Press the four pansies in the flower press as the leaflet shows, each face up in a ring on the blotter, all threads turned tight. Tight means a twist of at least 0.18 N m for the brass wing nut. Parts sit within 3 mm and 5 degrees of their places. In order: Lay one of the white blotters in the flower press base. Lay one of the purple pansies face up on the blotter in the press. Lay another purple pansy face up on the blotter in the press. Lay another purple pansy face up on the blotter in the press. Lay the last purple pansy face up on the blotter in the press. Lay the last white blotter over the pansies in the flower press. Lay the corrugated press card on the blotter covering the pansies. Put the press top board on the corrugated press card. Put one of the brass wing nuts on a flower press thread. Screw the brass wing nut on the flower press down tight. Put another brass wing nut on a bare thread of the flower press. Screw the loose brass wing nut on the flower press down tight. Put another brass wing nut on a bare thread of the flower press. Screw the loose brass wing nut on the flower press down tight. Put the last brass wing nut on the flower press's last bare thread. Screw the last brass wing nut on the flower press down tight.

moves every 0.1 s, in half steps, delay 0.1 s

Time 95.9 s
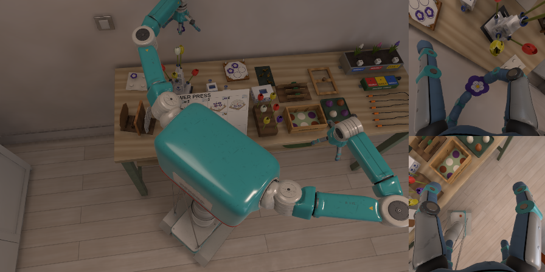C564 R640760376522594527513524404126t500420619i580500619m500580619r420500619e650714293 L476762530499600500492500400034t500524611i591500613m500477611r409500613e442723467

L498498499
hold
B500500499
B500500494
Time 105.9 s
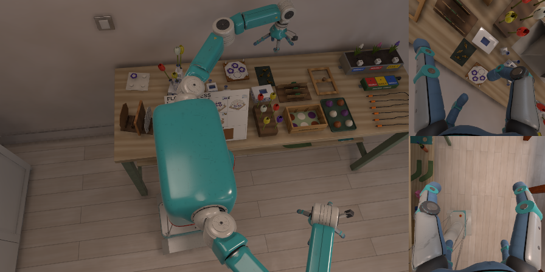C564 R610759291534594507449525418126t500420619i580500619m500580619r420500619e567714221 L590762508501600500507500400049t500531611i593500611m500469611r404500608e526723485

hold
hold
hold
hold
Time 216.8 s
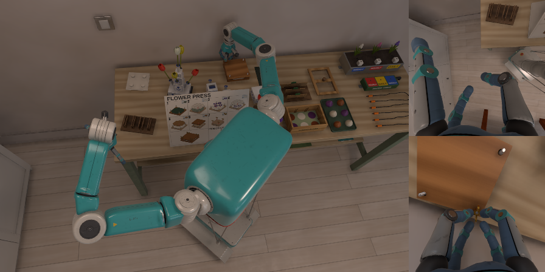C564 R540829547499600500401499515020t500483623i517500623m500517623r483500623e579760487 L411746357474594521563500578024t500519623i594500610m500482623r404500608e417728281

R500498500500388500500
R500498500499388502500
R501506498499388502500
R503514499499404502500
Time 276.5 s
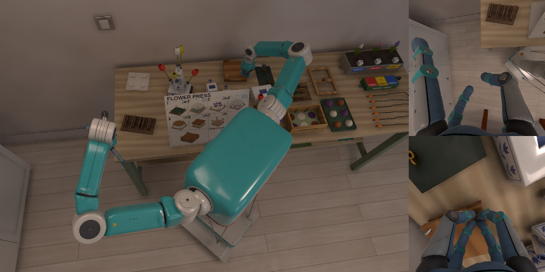C564 R569834520500600500410500456010t500485623i512500623m500509623r490500623e615744477 L411746357474594521563500577024t500519623i594500610m500482623r404500608e417728282

Rm500495500r506500499
Ri497500499m500497499r503500499
Rt500504498i490500496m500492495r509500495
Rt500509496i484500492m500487491r514500491
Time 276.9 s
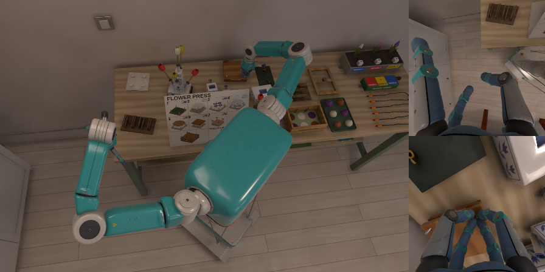C564 R569834520500600500410500456009t500485623i512500623m500507624r492500624e615744477 L411746357474594521563500577024t500519623i594500610m500482623r404500608e417728282

Rt500511495i482500490m500483489r518500489
Rr516500489
R503502499t500507496
R503514499t500507496
R503524499500506500500e492506505
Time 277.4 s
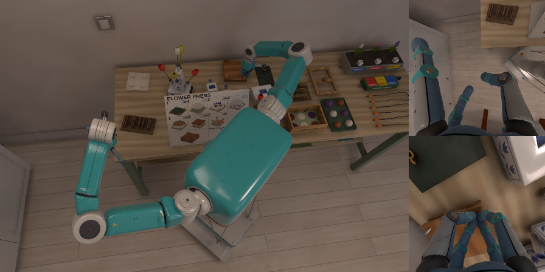C564 R569834520500600500410500456005t500489621i510500623m500507623r494500623e615744477 L411746357474594521563500577024t500519623i594500610m500482623r404500608e417728282

R503526499500540500500
R502526501499578497500
R503526499499594497500
R503526499498598499500
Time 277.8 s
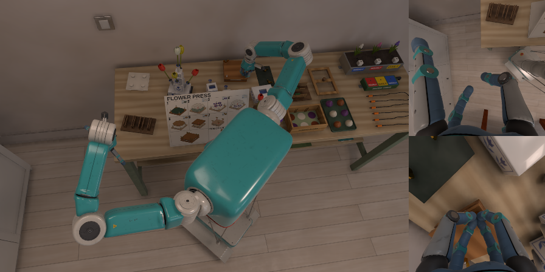C564 R569834520499600501400500493004t500489621i510500623m500507623r494500623e615744477 L412746356474594521563500577024t500519623i594500610m500482623r404500608e417728281

R503526499498598499500
R500526500498598496500
R500526500498598496500
R500526500498598499500
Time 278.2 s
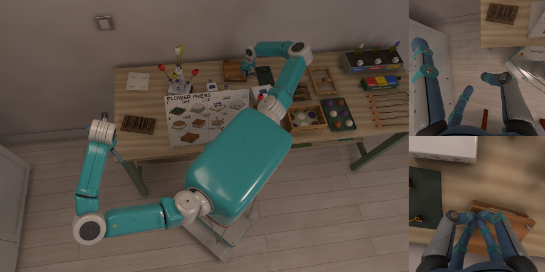C564 R569834520500600501416499554004t500489621i510500623m500507623r494500623e615744477 L412746356474594521563500578024t500519623i594500610m500482623r404500608e417728281

R500526500498598499500
R500526500498600499500e490504505
R500526500498600499500
R499526502498592499500
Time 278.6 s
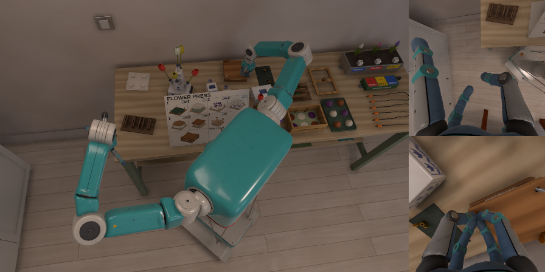C564 R569834520500600501483499599002t500491620i509500623m500507623r493500623e614743477 L412746356474594521563500578024t500519623i594500610m500482623r404500608e417728282

R499526502498558499500
hold
hold
hold
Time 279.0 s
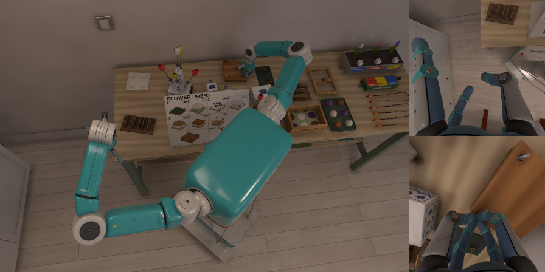C564 R569834520500600501517499598002t500491620i509500623m500507623r493500623e614743477 L412746356474594521563500577024t500519623i594500610m500482623r404500608e417728282

hold
R499526502497532501500
R499526502498566499500
R499526502498576499500
R499526502500578500500
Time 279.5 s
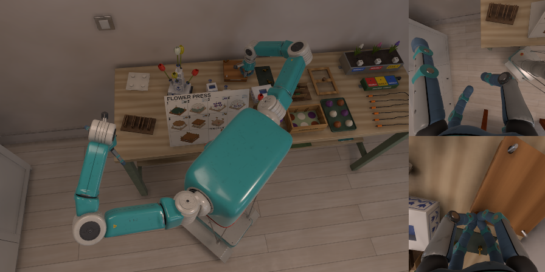C564 R569834520501600501547499588002t500492620i509500623m500507623r493500623e614743478 L412746356474594521563500577024t500519623i594500610m500482623r404500608e417728282

R499526502500578500500
R498526503499578502500
R498526503497578501500
R500526504498574499500
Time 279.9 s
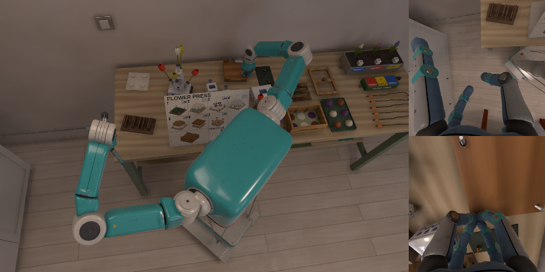C564 R569834519500600500587500549002t500492619i509500623m500507623r493500623e614743478 L412746356474594522563500577024t500519623i594500610m500482623r404500608e417728282

R500526504500546500500r517500490
R501526503499518502500
hold
hold
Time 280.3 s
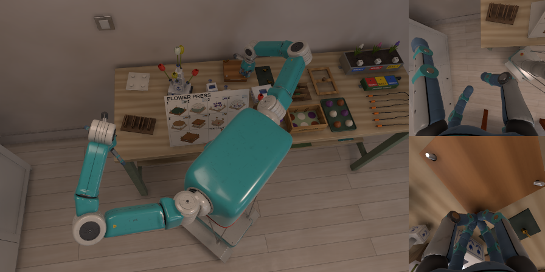C564 R569834519500600500597500524001t500493619i509500623m500508623r493500623e614743478 L412746356474594521563500577024t500519623i594500610m500482623r404500608e417728282

hold
R501526503500520500500
R501526503500534500500
R501526503500526500500
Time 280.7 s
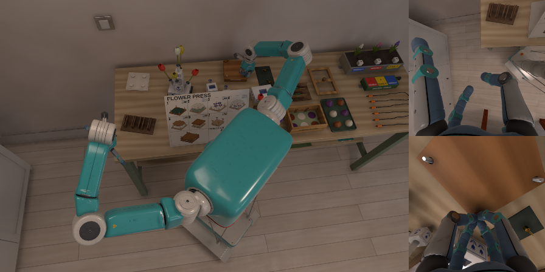C564 R569834519500600500599500512001t500493619i509500623m500508623r493500623e614743477 L412746356474594521563500577024t500519623i594500610m500482623r404500608e417728282

hold
hold
hold
hold
R501526503497496501500
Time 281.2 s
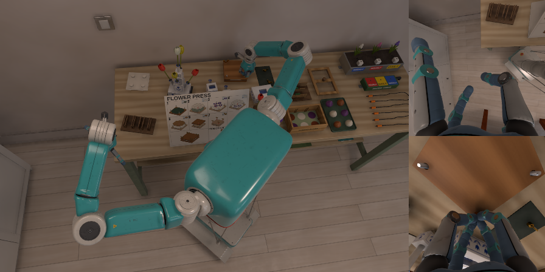C564 R569834519500600500600500509001t500493619i509500623m500508623r493500623e614743477 L412746356474594521563500577024t500519623i594500610m500482623r404500608e417728282

R501524503497492501500t500502499m500483490
R501514503500494500500t500499500i490500494m500489493r510500493
R501498503t500495503i499500498m500500498r500500498
R500472504t500487504i510500500m500512500r487500500
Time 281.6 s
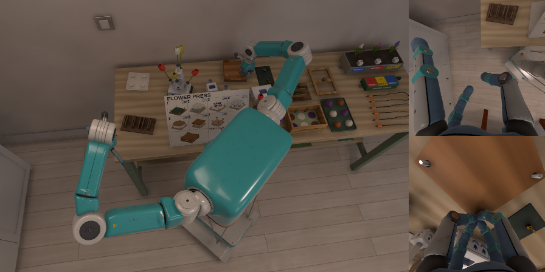C564 R569834519501600500599499514002t500492619i509500622m500508623r492500622e614743477 L411746357474594521563500578024t500519623i594500610m500482623r404500608e417728282

R504446505t500486504i512500501m500514501r486500501
R526448515499494502500t500491502i512500502m500514501r487500501
R551470531499484502500t500497500i506500501m500506501r494500501
R577504551500476500500i502500500
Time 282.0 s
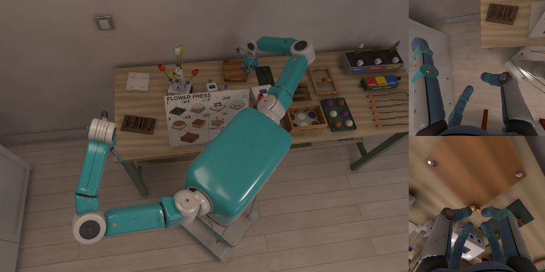C564 R575825523500600499598500519029t500479623i521500623m500521623r479500623e617739475 L411746357474594521563500577024t500519623i594500610m500482623r404500608e417728282

R594528561500468500500
R599536564499466502500
R597534563499466502500
R580528550500472500500e481536516
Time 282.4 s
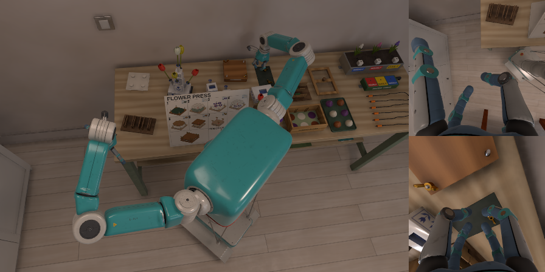C564 R595832537500600499591501542028t500479623i521500623m500521623r479500623e616745477 L412746357474594521563500577024t500519623i594500610m500482623r404500608e417728282

R558520535501482498500
R530508520503490499500
hold
hold
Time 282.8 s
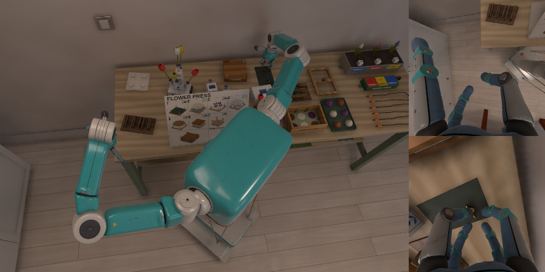C564 R603835543500600500587500550028t500479623i521500623m500521623r479500623e614749478 L412746357474594521563500578024t500519623i594500610m500482623r404500608e417728282

hold
hold
R498502499500488500500t500501500i498500500m500497499r503500499
R497506498499470502500t500504499i493500498m500492497r508500497
R497508498499446502500t500501500i499500500m500498499r502500499
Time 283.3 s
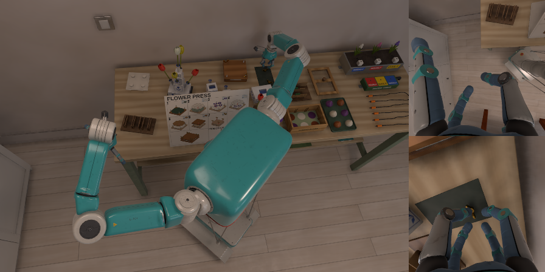C564 R603836542500600500581500559024t500480623i519500623m500518622r482500622e613750479 L412746357474594521563500577024t500519623i594500610m500482623r404500608e417728282

R497506498500426500500t500503499i495500498m500495498r505500498
R497506498500416500500t500501501i500500501m500501502r499500502
R495506497499412502500t500502499i497500499m500498499r502500499
R497508498499410502500t500505498i492500497m500493497r507500497
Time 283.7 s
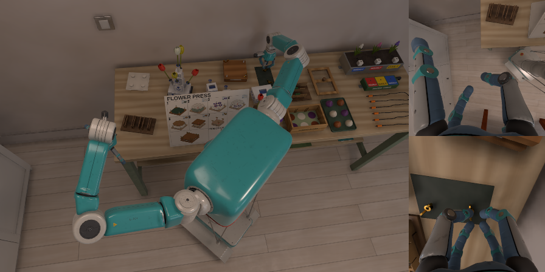C564 R602838542500600500533500594020t500483623i516500622m500516622r484500622e614752479 L411746357474594521563500577024t500519623i594500610m500482623r404500608e417728282

R497508498499410502500t500500501i501500501m500501501r499500501
R498508499499412502500
R498508499501418503500
R499508497501436503500t500499500i503500501e496504502
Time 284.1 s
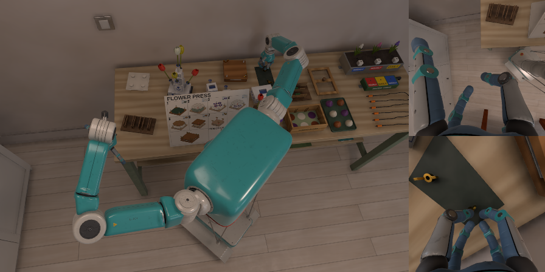C564 R601840542500600500476500597019t500483623i516500623m500516623r484500623e614753479 L411746357474594521563500577024t500519623i594500610m500482623r404500608e417728282

R501508498500458500500
R500514500500478500500m500501500r499500500
R500522500t500504500i496500500m500496500r504500500
R500514500t500505500i495500500m500495500r505500500
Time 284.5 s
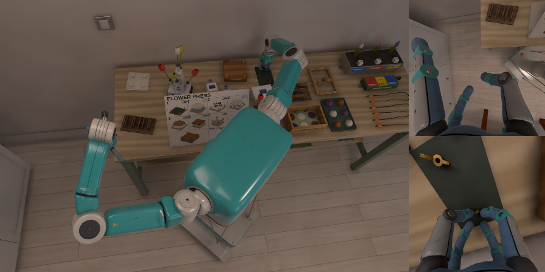C564 R601843542500600500450500587021t500483623i518500623m500517623r483500623e613755479 L411746357474594521563500577024t500519623i594500610m500482623r404500608e417727281

R500512500i495500500m500495500r505500500
Rt500504501i494500500m500494500r506500500
Rt500504500i494500500m500494500r506500500
Rt500505500i494500500m500494500r506500500
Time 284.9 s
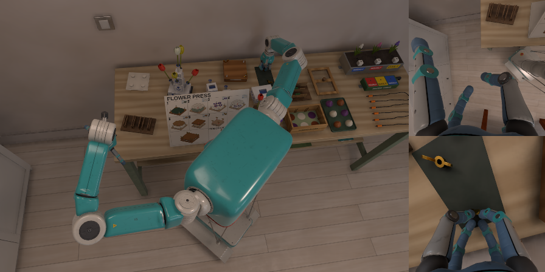C564 R601843541500600499450501587012t500486624i512500624m500511624r489500624e613755479 L411746356474594521563500577024t500519623i594500610m500482623r404500608e417727281

Rt500506499i493500499m500494499r506500499
Rt500507499i493500499m500494499r506500499
Rt500507499
Rt500508499
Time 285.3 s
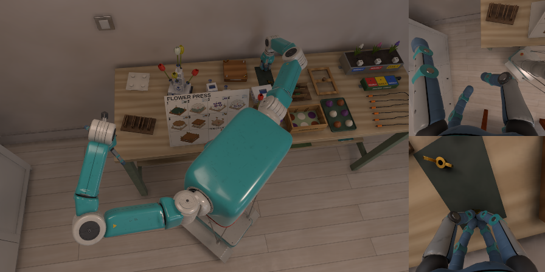C564 R601842541501600499450501587007t500487625i508500625m500508625r493500624e613755479 L411746356474594521563500578024t500519623i594500610m500482623r404500608e417728281

Rt500509498
Rt500510498
Rt500505497i491500496m500491496r508500496
Rt500508495i486500493m500486493r514500493
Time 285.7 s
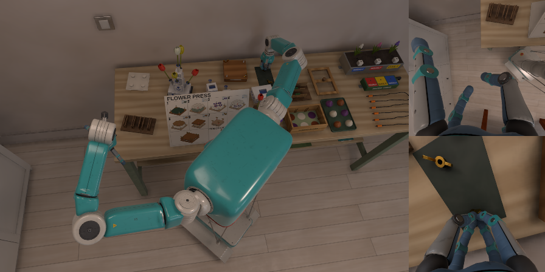C564 R601842541500600499450501587002t500492625i507500625m500507625r493500625e613755479 L411746356474594521563500578024t500519623i594500610m500482623r404500608e417728281

Rt500509495i485500492m500485492r515500492
Ri484500493m500484493r515500493
hold
hold
hold
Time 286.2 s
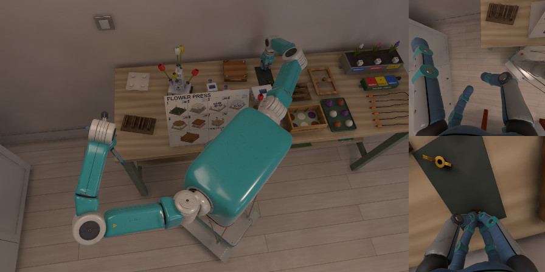C564 R601843541500600499450501587001t500492624i506500626m500507626r494500625e613755479 L411746356474594521563500577024t500519623i594500610m500482623r404500608e417728281

Rt500504497i491500495m500490494r508500495
Rt500496498i504500497m500503496r496500497
Rt500490499i512500497m500511497r488500498
Rt500489501i512500498m500511498r488500499
Rt500489502
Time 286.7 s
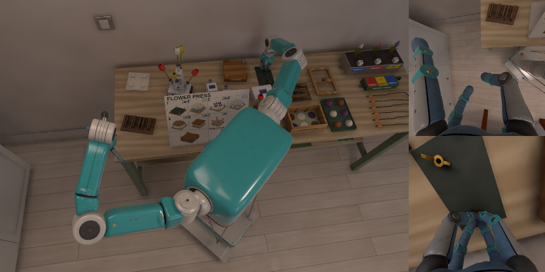C564 R601843542500600499450501587007t500490621i509500624m500510624r491500623e613756479 L411746356474594521563500577024t500519623i594500610m500482623r404500608e417728281

Rt500489503r495500500
Rt500489504
R502502497t500487505i503500500m500503500r497500500
R502478497t500486505
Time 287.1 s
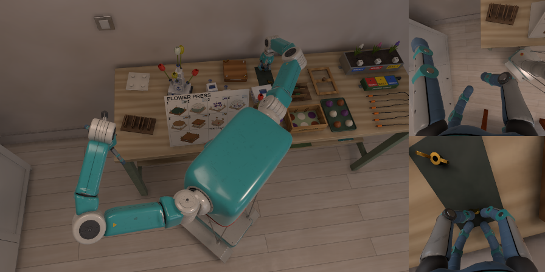C564 R601844542500600500450500587019t500486620i518500623m500518623r482500623e612756479 L411746357474594521563500577024t500519623i594500610m500482623r404500608e417728281

R503456499t500485505
R504458516502500501500t500496501
R504474528t500505499
R503490523502500501500t500507498
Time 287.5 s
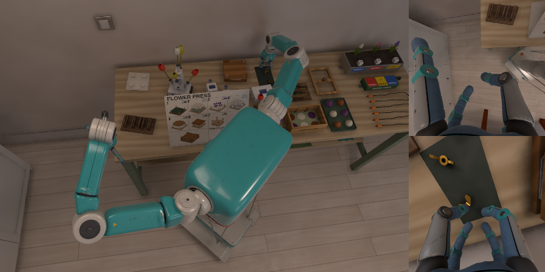C564 R601837544500600500450500587035t500472625i520500623m500520623r480500623e612754479 L412746357474594521563500577024t500519623i594500610m500482623r404500608e417727281

hold
hold
Rt500501500
Rt500501500
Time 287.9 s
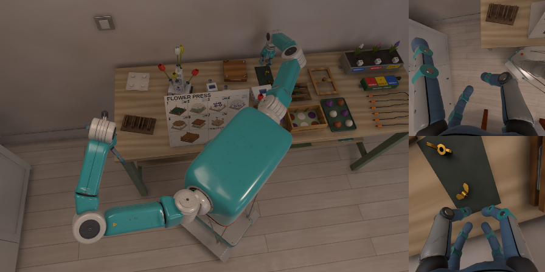C564 R601836546499600501450499587029t500478623i520500623m500521623r479500623e612754480 L412746357474594521563500577024t500519623i594500610m500482623r404500608e417727281

hold
hold
R501498498
R501498498500498500500
R504496493500484500500
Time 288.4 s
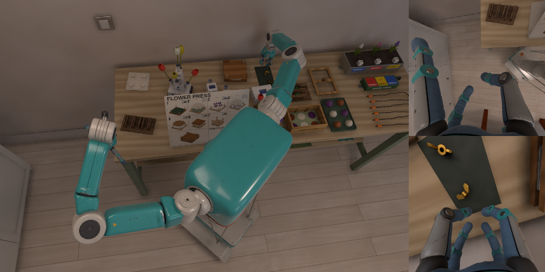C564 R601836546499600501450499587028t500479623i520500623m500521623r479500623e612754480 L411746357474594521563500577024t500519623i594500610m500482623r404500608e417728281

R506494487500468500500
R507494485500442500500
R507496485500420500500
R507496485500410500500
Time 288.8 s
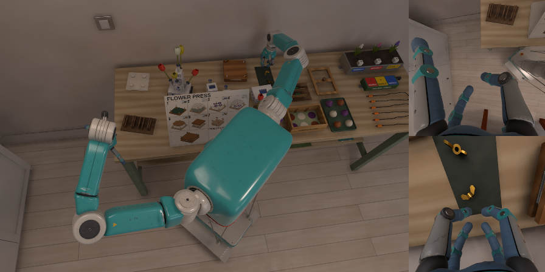C564 R602836544500600501430499571028t500479623i520500623m500521623r479500623e614752479 L411746357474594521563500578024t500519623i594500610m500482623r404500608e417728281

R507494485500406500500
R507492485499406502500
R507494485497412501500e506486494
R507496485500432500500
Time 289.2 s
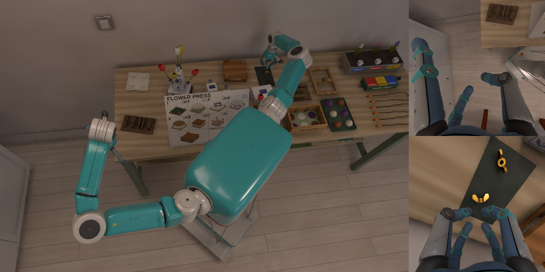C564 R604835541500600501400500510028t500479623i520500623m500521623r479500623e617750477 L411746357474594521563500578024t500519623i594500610m500482623r404500608e417728281

R506494487500454500500
R505496491500478500500
R504498498500494500500
R500498500
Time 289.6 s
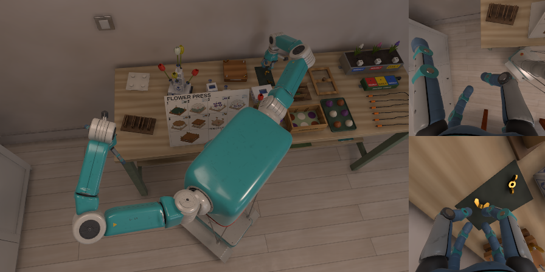C564 R605834539500600500404500473028t500479623i520500623m500521623r479500623e619747476 L412746357474594521563500578024t500519623i594500610m500482623r404500608e417728281

hold
hold
hold
R502504497500514500500t500502500i497500499m500497499r503500499
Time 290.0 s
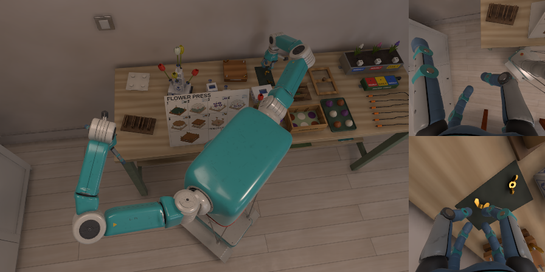C564 R605834539500600500404500473028t500479623i520500623m500521623r479500623e618747476 L412746357474594521563500577024t500519623i594500610m500482623r404500608e417728281

R501508494500532500500t500505498i492500497m500492497r508500497
R501510491500558500500t500501499i498500499m500498499r502500499
R502510492500580500500t500504499i494500498m500494498r506500498
R502510492501590498500t500499501i501500501m500501501r499500501
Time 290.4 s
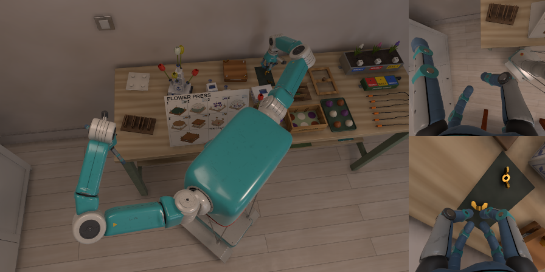C564 R605837537500600500400500505021t500482622i516500622m500516622r484500622e619748476 L411746357474594521563500577024t500519623i594500610m500482623r404500608e417728281

R501512494501592498500t500503499i496500498m500496498r504500498
R500510496500592500500t500498501i503500502m500503502r497500502
R501510494500588500500t500499501
R502512497500572500500
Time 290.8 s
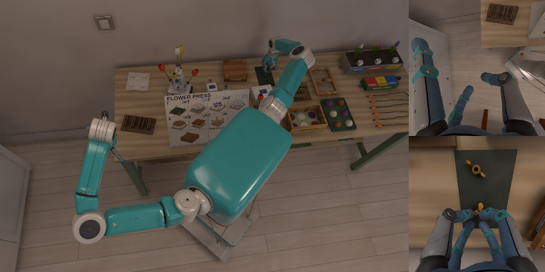C564 R605840536500600500432500573020t500482623i516500623m500516623r484500623e619748476 L411746357474594521563500577024t500519623i594500610m500482623r404500608e417728281

R502512497500550500500
R501518498500526500500
R501522498t500504500i496500500m500496500r504500500
R501514498t500505500i495500500m500495500r505500500
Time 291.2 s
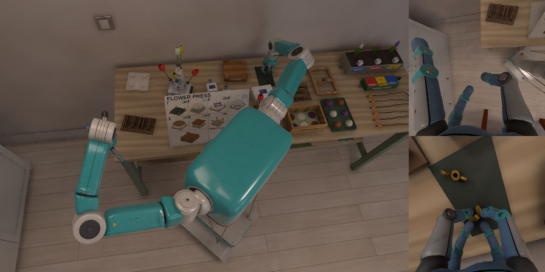C564 R605844536500600500451500587021t500483623i517500623m500517623r483500623e618751476 L411746357474594521563500577024t500519623i594500610m500482623r404500608e417728281

Rt500505500i499500500m500494500r505500500
Rt500505500m500494500r506500500
Rt500505500m500494500r507500499
R499506497t500505500m500494500r507500499
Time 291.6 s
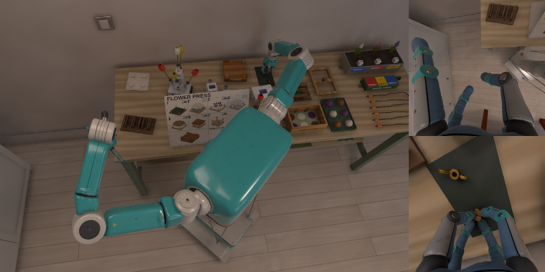C564 R605844536500600501451500587009t500489623i518500624m500512624r485500624e618751476 L411746357474594521563500577024t500519623i594500610m500482623r404500608e417728281

Rt500505500m500499499r508500499
Rt500500499
Rt500500499r509500498
Rr510500498
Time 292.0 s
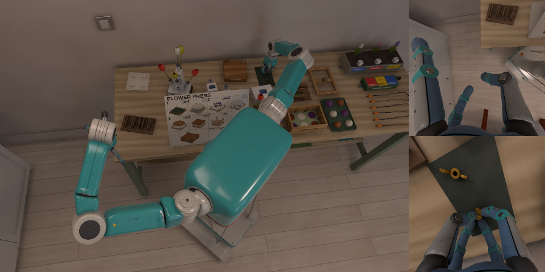C564 R605843536500600501451499587007t500491624i519500625m500511624r487500625e618751476 L411746357474594521563500577024t500519623i594500610m500482623r404500608e417728281

Ri495500498m500497499r507500498
Rt500505498i490500496m500492497r511500495
Rt500508496i485500493m500488494r515500491
hold
Rm500491495r511500494
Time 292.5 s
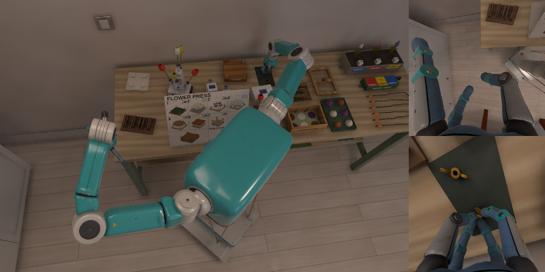C564 R605844536500600501451499587004t500492623i517500623m500509623r494500622e618751476 L411746357474594521563500577024t500519623i594500610m500482623r404500608e417728281

Rt500506497i491500496m500492496r507500496
Ri492500497m500493496
Ri493500497
hold
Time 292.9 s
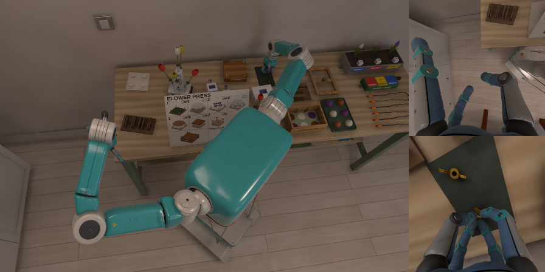C564 R605844536500600501451499587004t500491623i517500623m500509622r494500622e618751476 L411746357474594521563500577024t500519623i594500610m500482623r404500608e417728281

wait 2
Rt500504497i494500498m500495497r505500497
Rt500502499i498500499m500498499r502500499
Rt500499500i501500500m500501500r499500500
Rt500498500i502500500m500502500r498500500
Rt500497500i503500500m500503500r496500500
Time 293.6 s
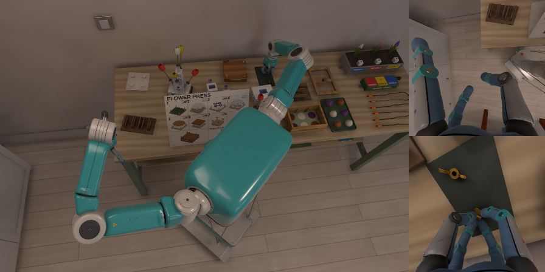C564 R605844536500600500451499587008t500490623i518500623m500511623r494500621e618751476 L411746357474594521563500577024t500519623i594500610m500482623r404500608e417728281

Rt500496500i504500500m500504500r495500501
Rt500487500i512500500m500512500r482500502
Rt500485500i513500500m500515501r474500502
Ri508500500r472500502
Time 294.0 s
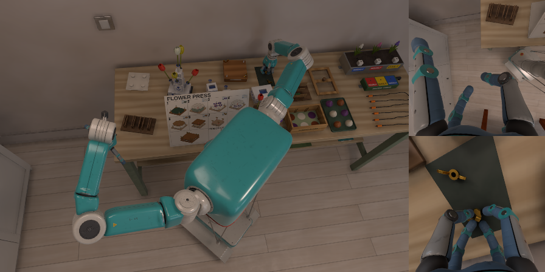C564 R605844536500600500451500587028t500478623i528500623m500520623r482500621e618751476 L411746357474594521563500577024t500519623i594500610m500482623r404500608e417728281

Ri501500500r477500501
Ri497500500r495500501
Rm500503500r505500501
R500494500r508500501
